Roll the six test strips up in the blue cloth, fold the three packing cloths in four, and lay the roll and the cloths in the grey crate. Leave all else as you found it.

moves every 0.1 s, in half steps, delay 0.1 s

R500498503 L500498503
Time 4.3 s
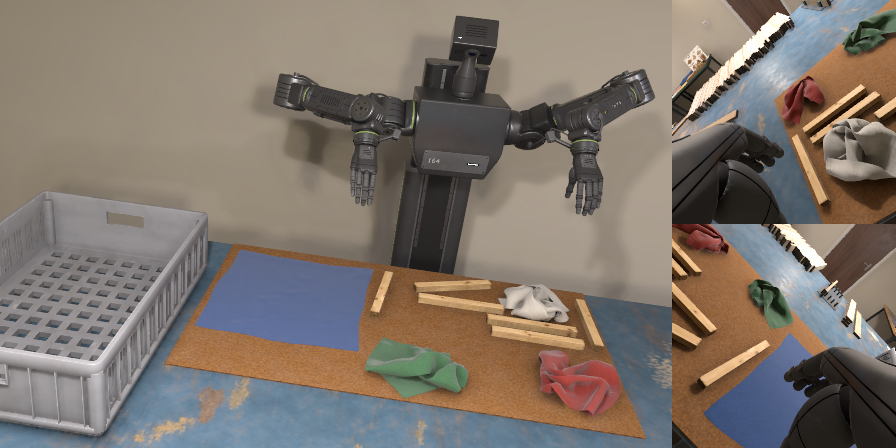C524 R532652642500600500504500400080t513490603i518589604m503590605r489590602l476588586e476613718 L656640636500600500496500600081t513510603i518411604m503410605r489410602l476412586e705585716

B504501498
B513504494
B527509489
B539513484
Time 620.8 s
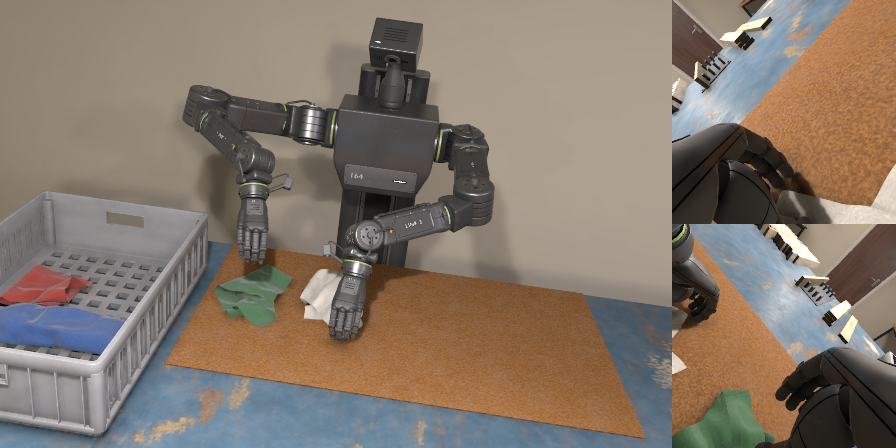C524 R475667576501600496518496402038t513514605i517564605m503564606r490565602l477567592e427614662 L522695556500600500522500598033t513484604i518438605m503439605r489438602l477436592e592639618

Lt500496500i500504500m500505500r500506500l500505500
Lt500495500i500504500m500505500r500506500l500505500
Lt500495500i500504500m500505500r500506500l500505500
Lt500494500i500504500m500505500r500506500l500505500
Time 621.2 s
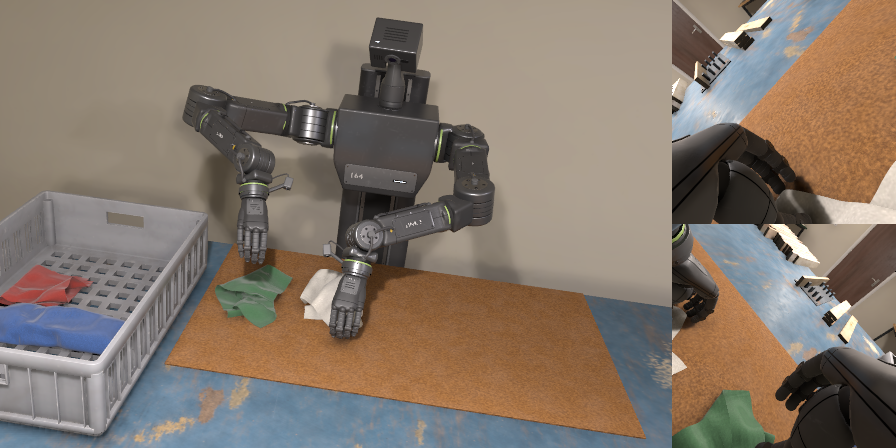C524 R475667576501600496518496402038t513514605i517564605m503564606r490565602l477567592e427614662 L522695556500600500522500598025t513482605i518443605m503445605r489445602l477442592e592639618

Lt500494500i500504500m500505500r500506500l500505500
Lt500493500i500504501m500505500r500506500l500506500
Lt500493500i500504501m500505500r500506500l500506500
Lt500492499i500505500m500506500r500506500l501506500
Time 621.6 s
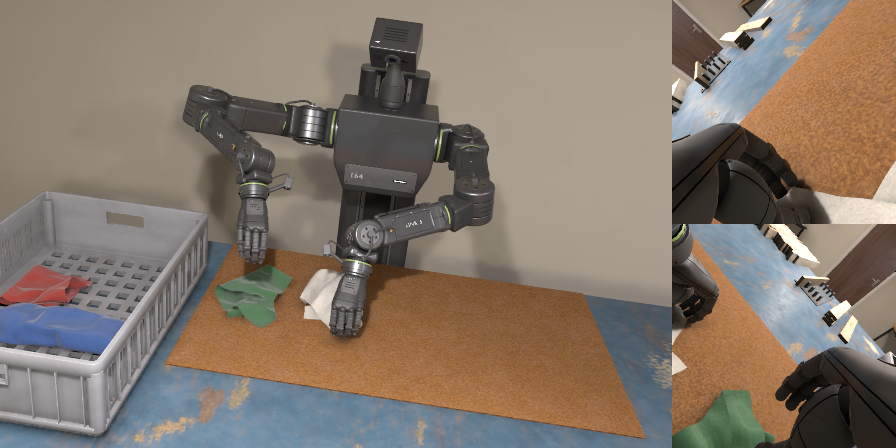C524 R475667576501600496518496402038t513514605i517564605m503564606r490565602l477567592e427614662 L522695556500600500522500598016t512478605i518448605m503451606r489453603l476449592e592639618

Lt500491499i500507499m500506499r500506499l501506500
Lt500492499i500507499m500506499r500506499l500506500
Lt500493500i500506500m500505500l500506500
Lt500493500i500505500m500505500
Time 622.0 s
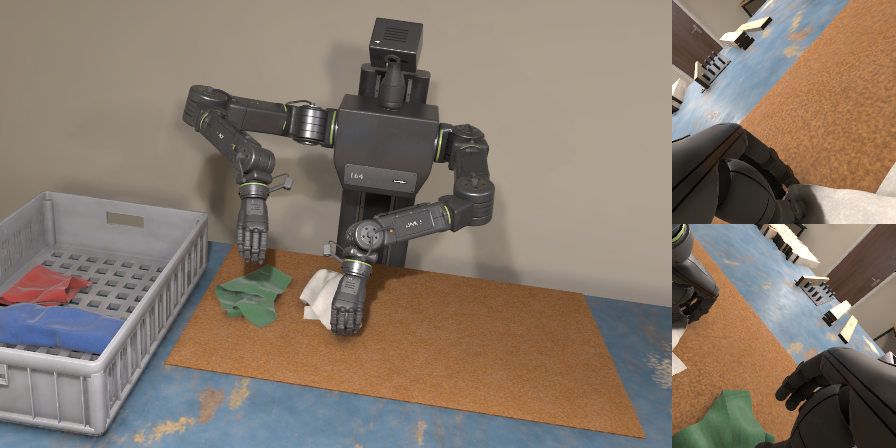C524 R475667576501600496518496402038t513514605i517564605m503564606r490565602l477567592e427614662 L522695556500600500522500598002t512471605i518455605m503458605r489460602l477456592e592639618

Lt501498499i500505498
Lt501492498i499503499
Lt501487496i499505498m501505497
Lt501485496i499505498
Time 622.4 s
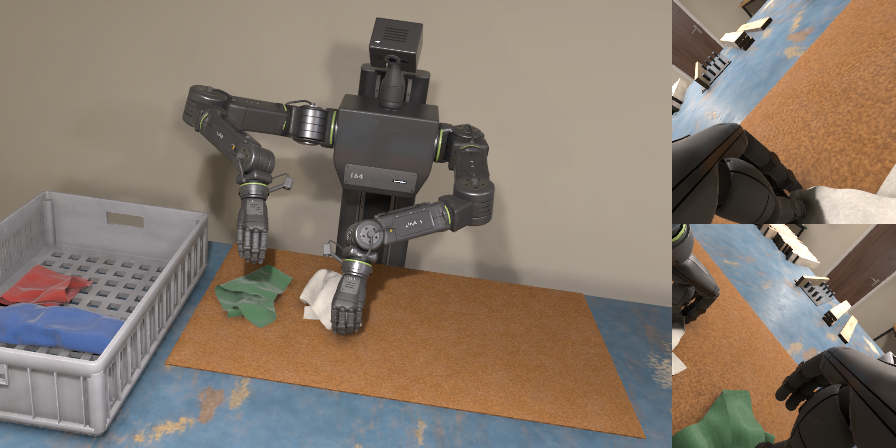C524 R475667576501600496518496402038t513514605i517564605m503564606r490565602l477567592e427614662 L522695556500600500522500598000t512471606i518458605m503459607r489462602l477460592e592639618

hold
L502502504t501487496
hold
L502502504
L504500505
hold
L503500507
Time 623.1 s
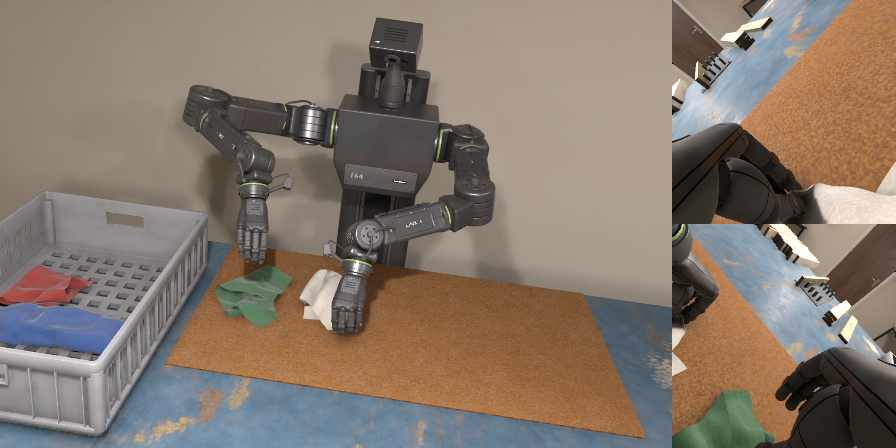C524 R475667576501600496518496402038t513514605i517564605m503564606r490565602l477567592e427614662 L522695556500600500522500598000t512469605i518458605m503458607r489462602l477460592e593639618

hold
hold
L504500505
hold
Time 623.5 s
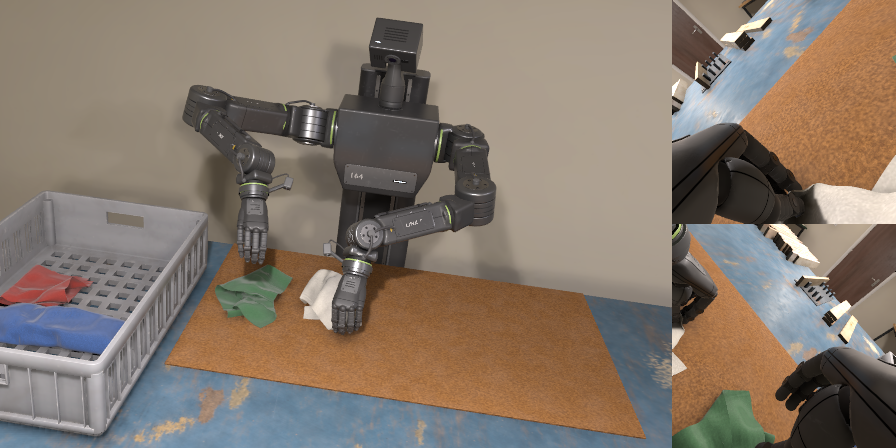C524 R475667576501600496518496402038t513514605i517564605m503564606r490565602l477567592e427614662 L522695557500600500522500598000t512468605i518458605m503458607r489462602l477460592e593639618

L504500505
hold
L504500505
hold
L503500507
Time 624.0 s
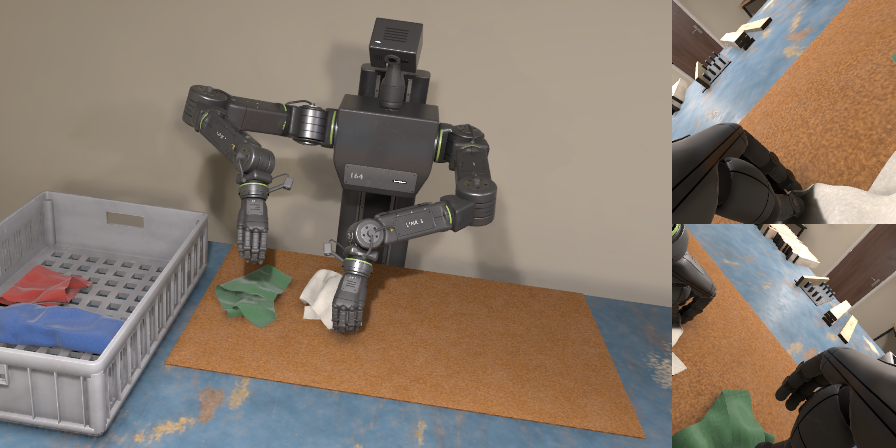C524 R475667576501600496518496402038t513514605i517564605m503564606r490565602l477567592e427614662 L522695557500600500522500598000t512468605i518457605m503458607r489462602l477460592e594639618

hold
hold
L502500504
hold
L503500507
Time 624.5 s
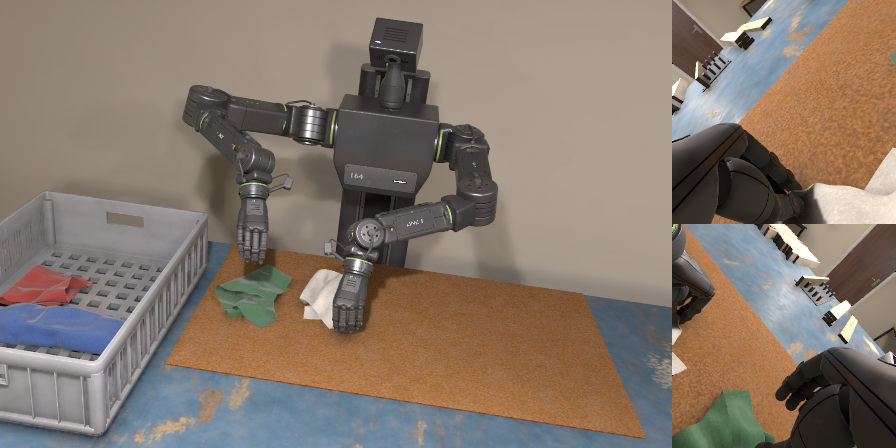C524 R475667576501600496518496402038t513514605i517564605m503564606r490565602l477567592e427614662 L523695558500600500522500598000t512468605i518457605m503458607r489462602l477460592e594639618

hold
hold
hold
L505490503
L508478506t502482494i499509497m501508497
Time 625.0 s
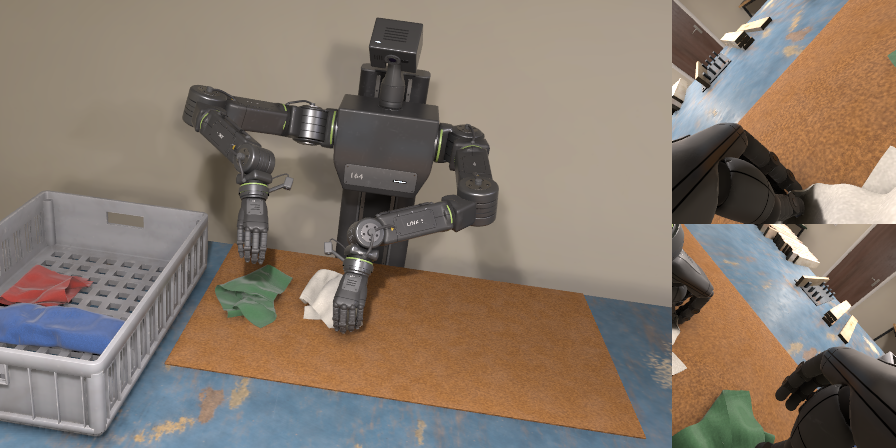C524 R475667576501600496518496402038t513514605i517564605m503564606r490565602l477567592e427614662 L523695559500600500522500598000t512468605i518457605m503458607r489462602l477460592e594639618

L513466506t503475490i499513495m501510496
L520460507500502500500t503474488i498514494m501510495e517476497
L524460507500504500500e527474500
L530462506500506500500
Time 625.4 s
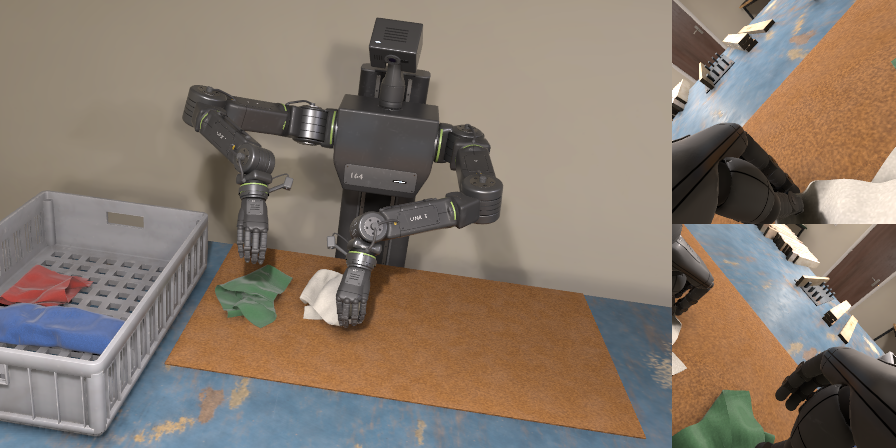C524 R475667576501600496518496402038t513514605i517564605m503564606r490565602l477567592e427614662 L524691559500600500522500598000t512467605i516458605m505458607r489462602l477460592e597636617

L533468506500508500500
L533470506502508501500m497511494
L528476505
L523482506500504500500
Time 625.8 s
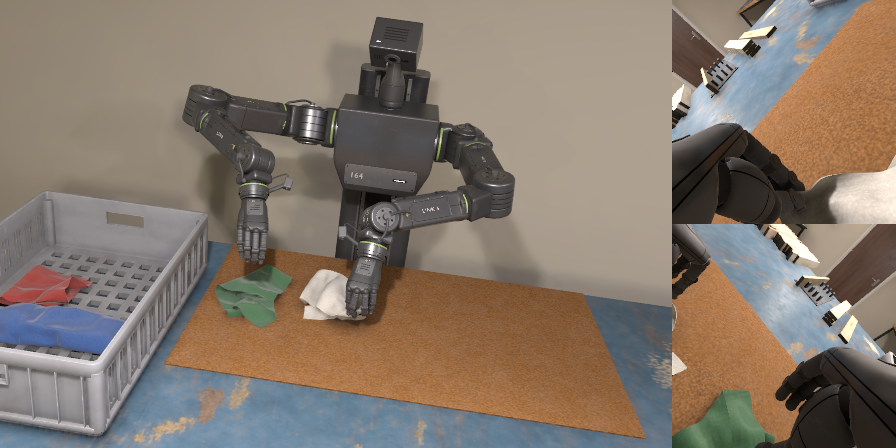C524 R475667576501600496518496402038t513514605i517564605m503564606r490565602l477567592e427614662 L529685560500600500526500596000t515466605i520459605m508457608r489462602l477460592e603633617

L514490505
L508494503500502500500
hold
hold
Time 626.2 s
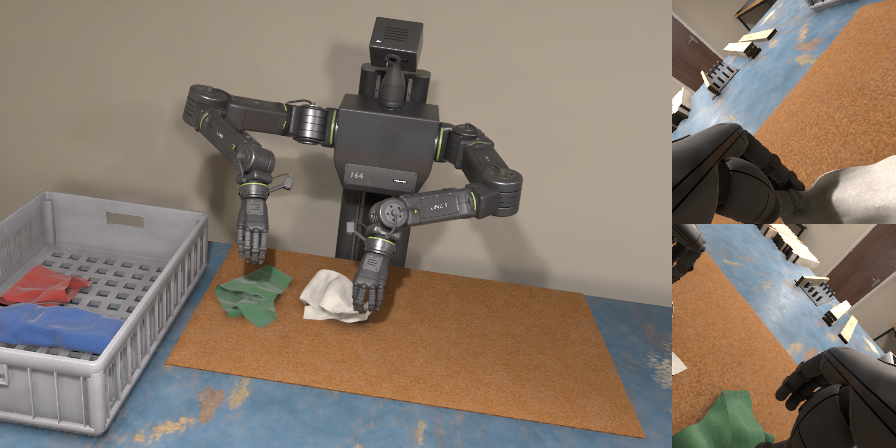C524 R475667576501600496518496402038t513514605i517564605m503564606r490565602l477567592e427614662 L532683560500600500528500596000t515466605i520459605m507457608r489462602l477460592e606632618

hold
R510502503 L508496503500502500500
R519508504502504501500 L515494503
R533514506502506501500 L525492503500504500500
R541518507502510501500e522490472 L532490503500506500500
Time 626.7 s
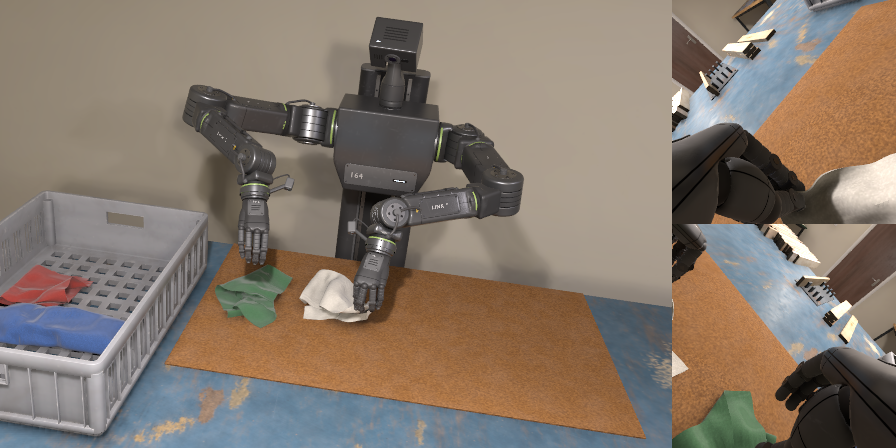C524 R476667576501600497517496402038t513514605i517564605m503564606r490565602l477567592e428614662 L533682561500600500529500596000t515466605i520459605m507457608r489462602l477460592e607631618

R544520507502510501500e522492472 L537488504500506500500
R547520506502510501500 L538488505500506500500
R545520505503510500500 L538488505500506500500
R547522506503510500500 L538488505500506500500
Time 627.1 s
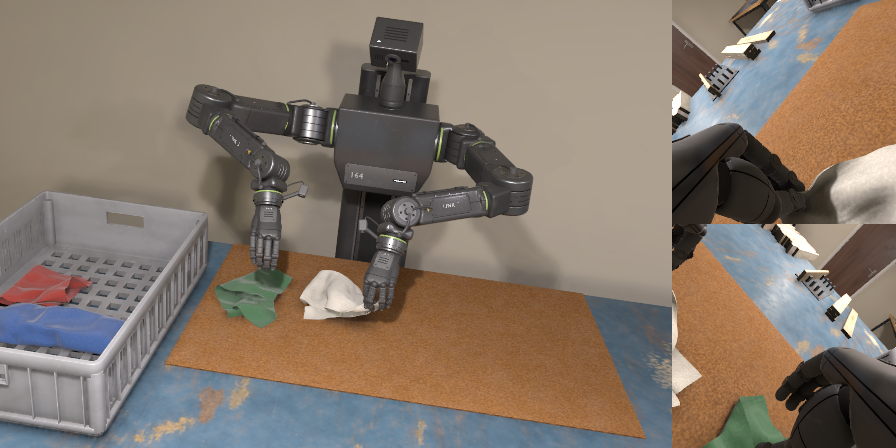C524 R483671577500600498512498401038t513514605i517564605m503564606r490565602l477567592e431613658 L538681561500600500532500595000t515466605i520459605m507457608r489462602l477460592e613631619

R545522505502510501500 L535488505500506500500
R544522507502510501500 L534488504500506500500
R541518507500510500500 L531490505500506500500
R537518507501508498500 L527492504e523494509
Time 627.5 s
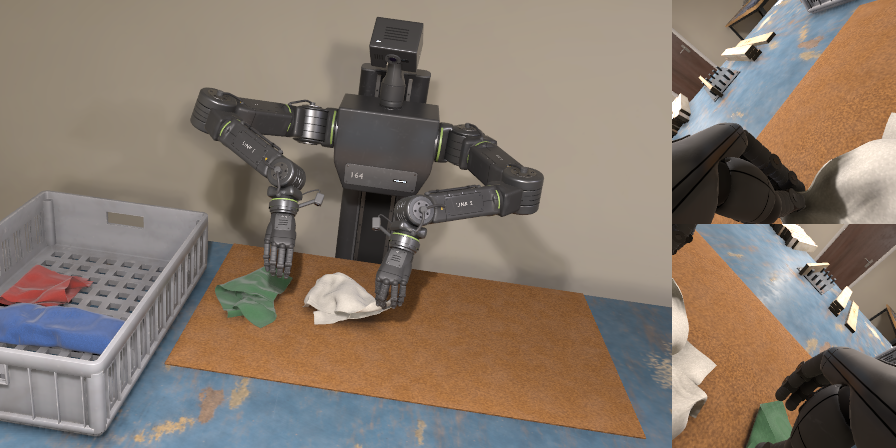C524 R491675578500600499506499400038t513514605i517564605m503564606r490565602l477567592e435613652 L544679561500600500535500593000t515466605i520459605m507457608r489462602l477460592e619630621

R528514505500506500500 L519494504500504500500e514492505
R522510503500504500500 L515494503
hold
hold
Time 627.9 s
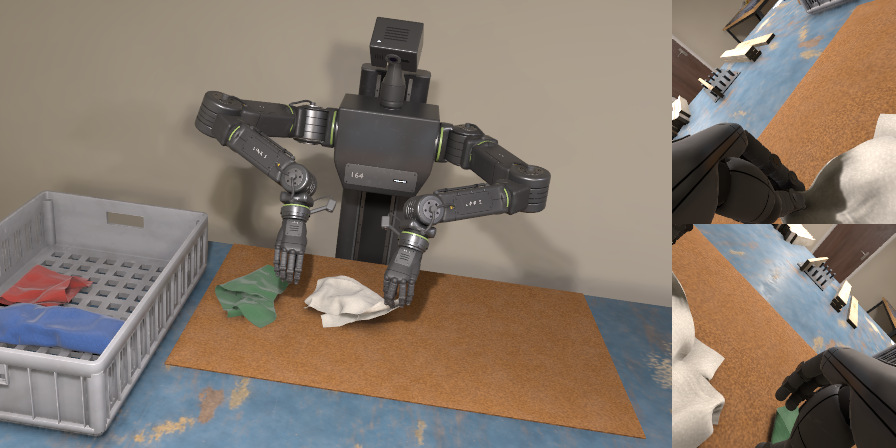C524 R496678578500600500501500400038t513514605i517564605m503564606r490565602l477567592e438614649 L548678562500600500538500593000t515466605i520459605m507457608r489462602l477460592e622629622

Lt501476489
hold
hold
hold
hold
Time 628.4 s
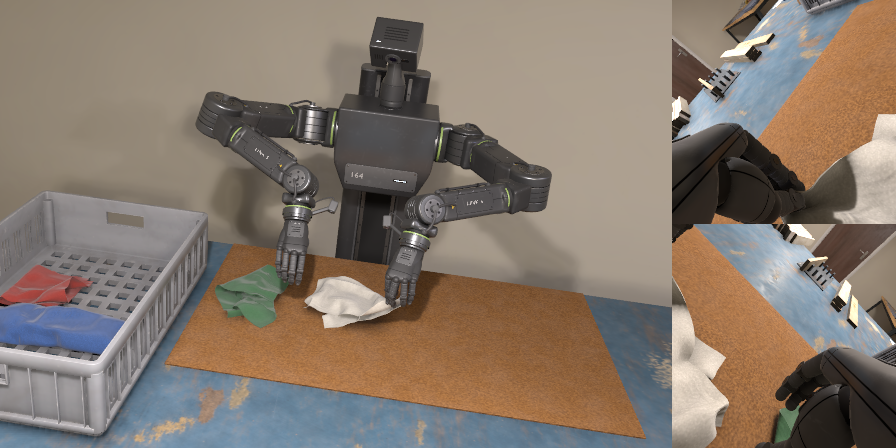C524 R497678578500600499501499400038t513514605i517564605m503564606r490565602l477567592e439614648 L548678562500600500538500593000t515466605i520459605m507457608r489462602l477460592e623629622

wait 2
R499494504501500496500t500495500i500505500m500505500r500505500l500505500 L499490504499500502500
R500488507501498491500 L501478508496500502500
R499478509500498483500 L504460512493500503500
R499470512500496476500 L505446513490498503500
R498466513501496471500 L506434516490498503500
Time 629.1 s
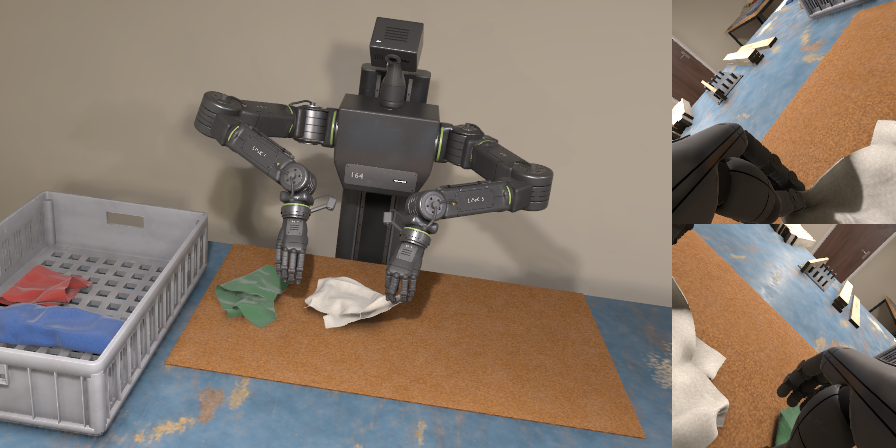C524 R497676579504600500502500400046t513510605i517569605m503569606r490570602l477571592e437614650 L548675562499600498538502592000t515466605i520459605m507457608r489462602l477460592e624628623

R498464513501496467500e469504534 L504428518489498505500
R501466513501496467500e474504530 L506424519489498505500
R505470511503494465500 L508424520487498505500
R507474510503494465500 L508422520487498505500
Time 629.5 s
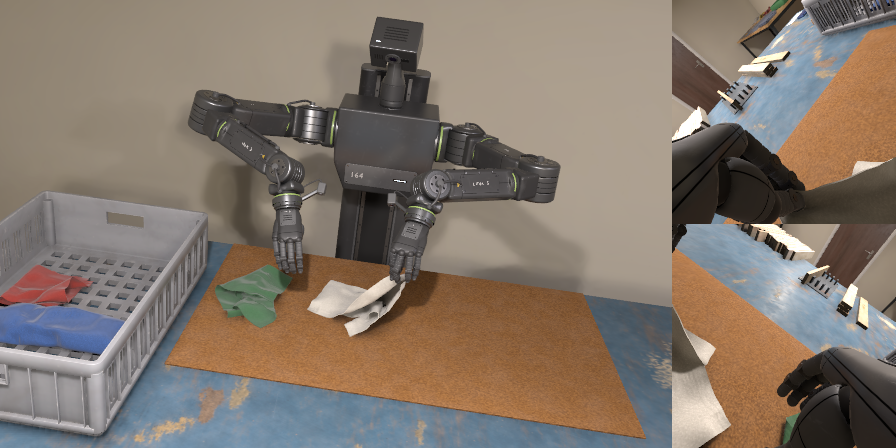C524 R497671581523597501504500400047t513509605i517569605m503569606r490570602l477571592e432615656 L549663565497600492537509593000t515466605i520459605m507457608r489462602l477460592e627623624

R509476509504494466500 L509422519487498505500e520470514
R511478508504496466500 L509424519487498505500e517468514
R514482508504494466500 L512422518485498507500e518468515
R515484506504496466500 L513424516484498506500
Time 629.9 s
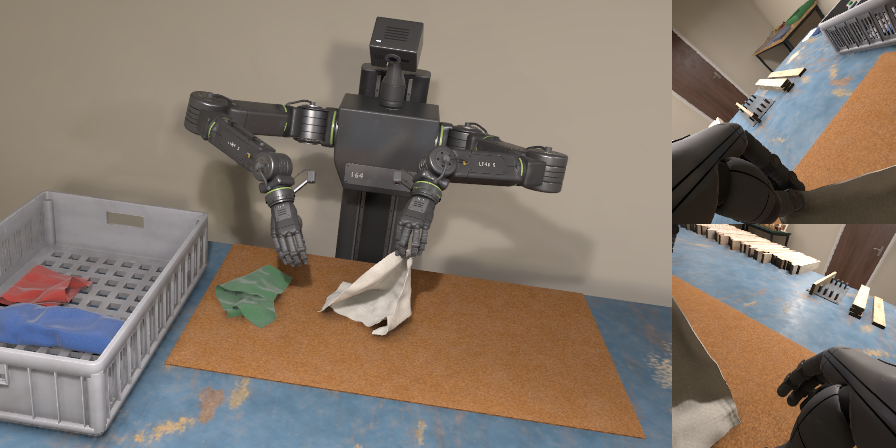C524 R499666582542591504508501400047t513509605i517569605m503569606r490570602l477571592e428617660 L550650568494598484535517592000t515466605i520459605m507457608r489462602l477460592e631618627

R517484507504494466500 L516422516484498506500
R518486506503496468500 L517424514484498506500
R518486506503494465500 L516424516483500507500
R518488506503496465500 L517424514481500506500
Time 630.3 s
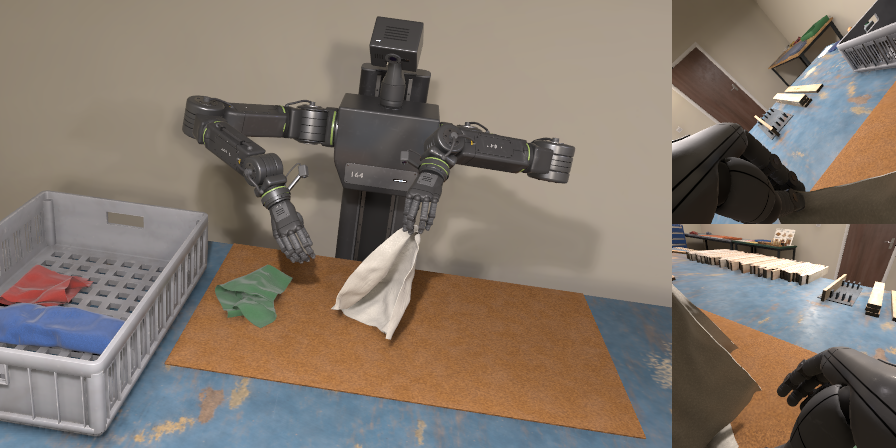C524 R502663583559581508511502401047t513509605i517569605m503569606r490570602l477571592e426621661 L552637570491596474533527590000t515466605i520459605m507457608r489462602l477460592e635614630

R518488506504494466500 L516424516481500506500
R520488507504494466500 L517426514483498507500e516478519
R521488505503494468500 L516430516484498506500
R519490504504496471500 L515436513484500506500
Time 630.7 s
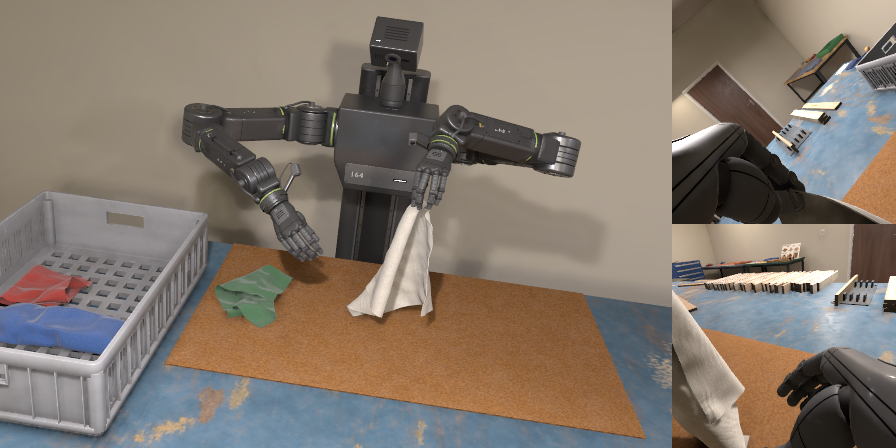C524 R506661584573567512515501401047t513509605i517569605m503569606r490570602l477571592e425626662 L555624572487592464531538587000t515466605i520459605m507458607r489462602l477460592e638610633

R517490504502496472500 L514442512487500505500
R514492505502496477500 L510452510489500505500
R512494504502498480500 L509460509490500503500
R509494504503498485500 L507470507492500501500
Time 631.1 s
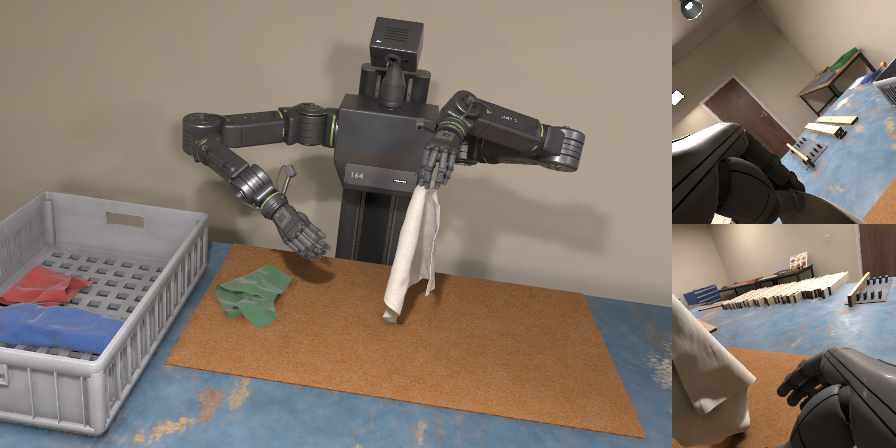C524 R509659584583554515517500402047t513509605i517569605m503569606r490570602l477571592e425632662 L557614573484589456530546583000t515466605i520460605m507458607r489462602l477460592e640608635

R508496503503500490500 L505478506
L504486505496500502500i496511495
R503498502500500497500
hold
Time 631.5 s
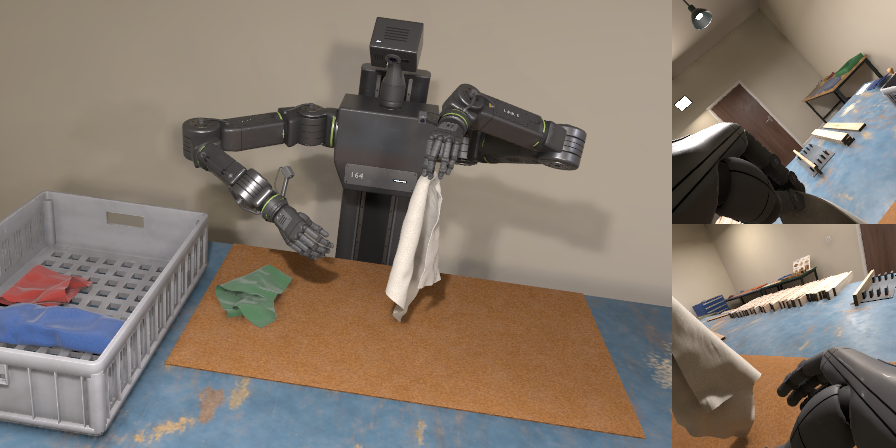C524 R510658585587547516518500402047t513509605i517569605m503569606r490570602l477571592e425635662 L558609574483587453529550582000t515466605i520460605m507458607r489462602l477460592e641607636

hold
hold
hold
hold
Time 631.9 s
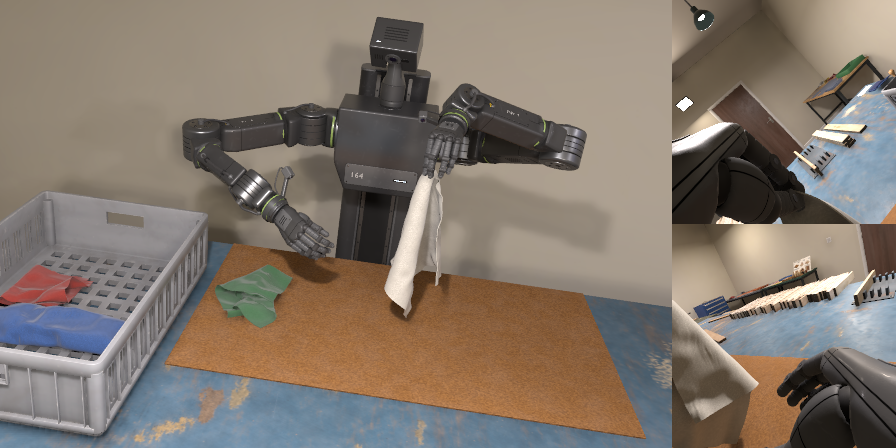C524 R510658585587547516518500402047t513509605i517569605m503569606r490570602l477571592e425635662 L558609574483587453529550581000t515466605i520460605m507458607r489462602l477460592e641607636

hold
hold
hold
hold
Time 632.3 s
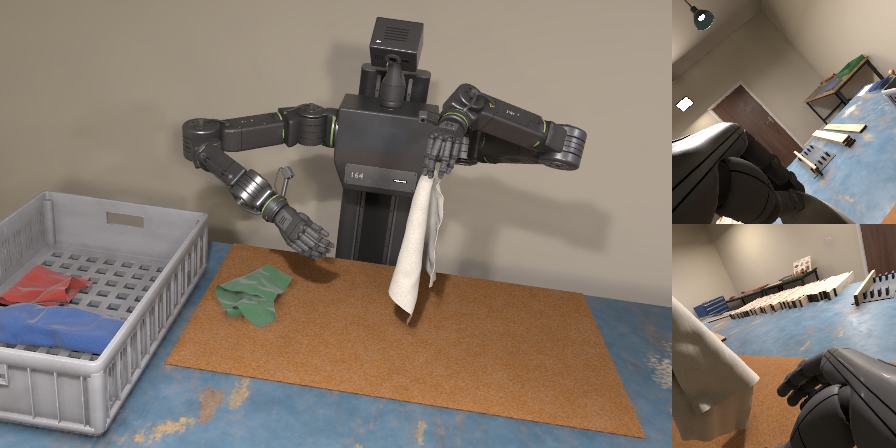C524 R510658585587547516518500402047t513509605i517569605m503569606r490570602l477571592e425635662 L558609574483587453529550581000t515466605i520460605m507458607r489462602l477460592e641607636

hold
hold
hold
hold
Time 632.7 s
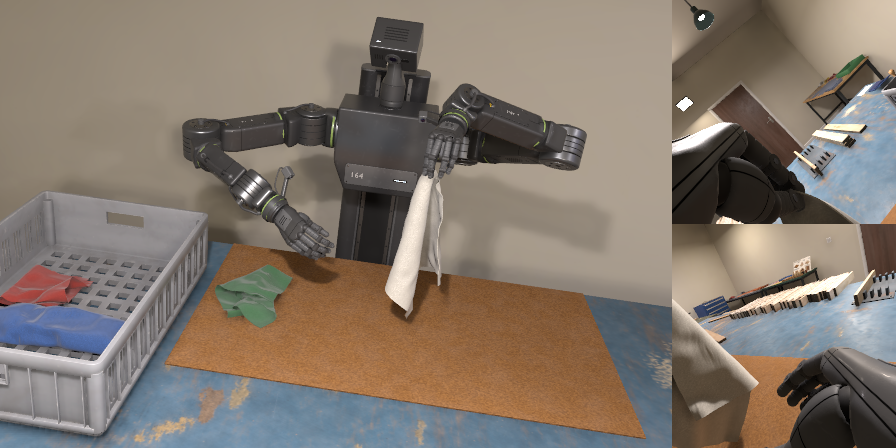C524 R510658585587547516518500402047t513509605i517569605m503569606r490570602l477571592e425635662 L558609574483587453529550581000t515466605i520460605m507458607r489462602l477460592e641607636

hold
hold
hold
hold
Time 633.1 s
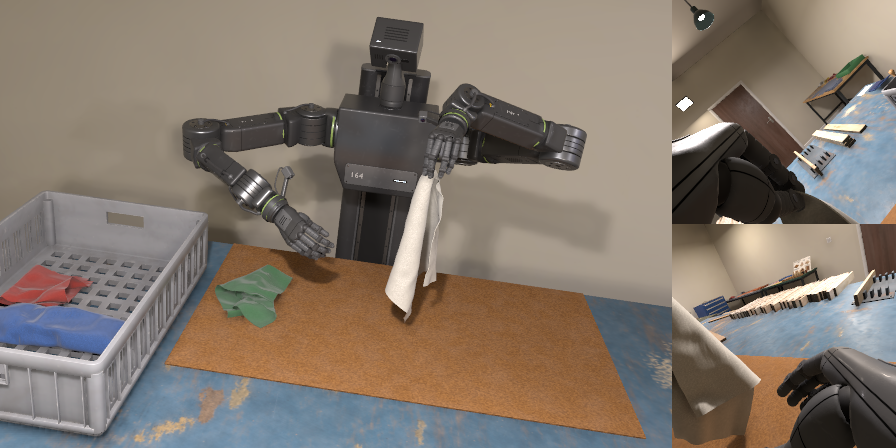C524 R510658585587547516518500402047t513509605i517569605m503569606r490570602l477571592e425635662 L558609574483587453529550581000t515466605i520460605m507458607r489462602l477460592e641607636

hold
hold
hold
hold
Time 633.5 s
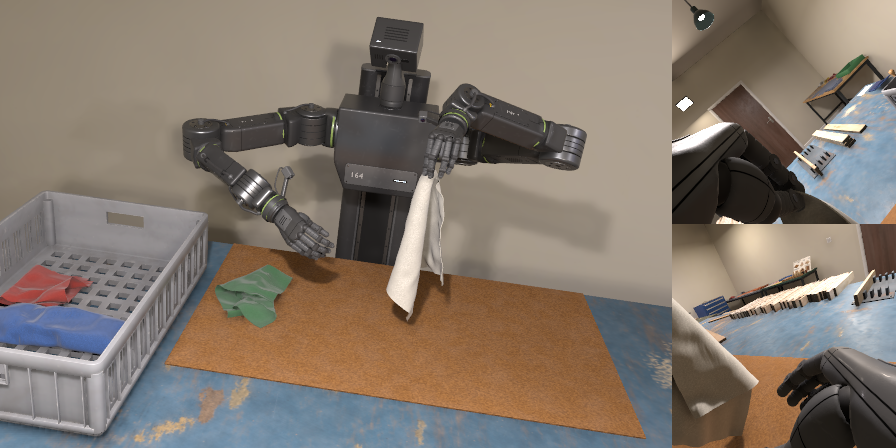C524 R510658585587547516518500402047t513509605i517569605m503569606r490570602l477571592e425635662 L558609574483587453529550581000t515466605i520460605m507458607r489462602l477460592e641607636

hold
hold
hold
hold
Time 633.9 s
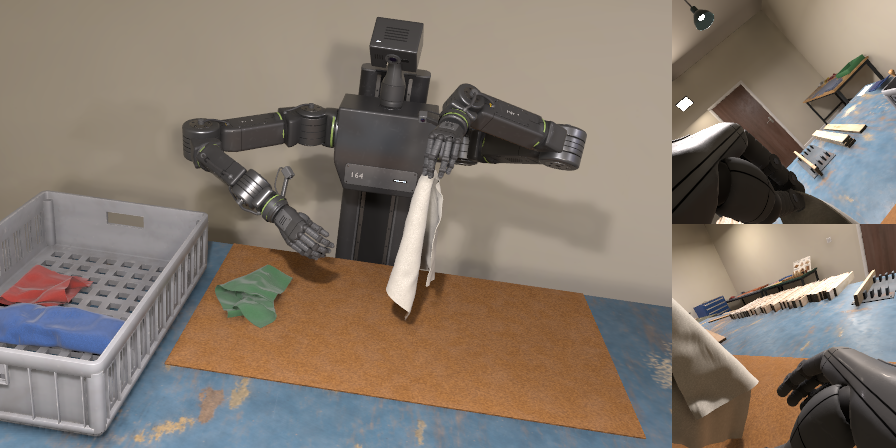C524 R510658585587547516518500402047t513509605i517569605m503569606r490570602l477571592e425635662 L558609574483587453529550581000t515466605i520460605m507458607r489462602l477460592e641607636

hold
hold
hold
hold
